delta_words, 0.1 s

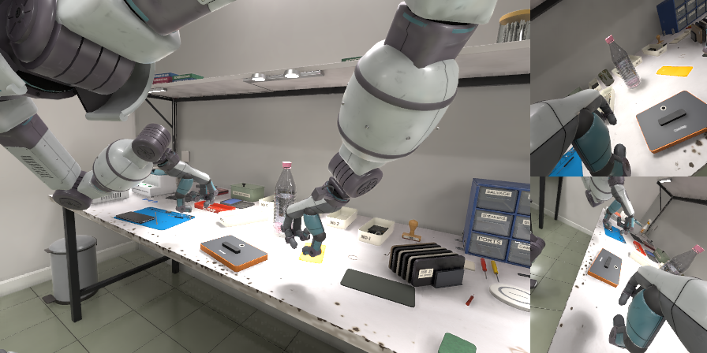R 102 285 621, -1 100 2, -56 -2 83, 10, tips 24 36 134, 26 80 136, 9 54 93. L -207 247 812, 6 100 4, -66 7 -75, 27, tips 24 -25 133, 25 -91 135, 9 -54 92. Base. Camera 362, 1 16 99, 100 -4 0

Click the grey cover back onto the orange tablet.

done
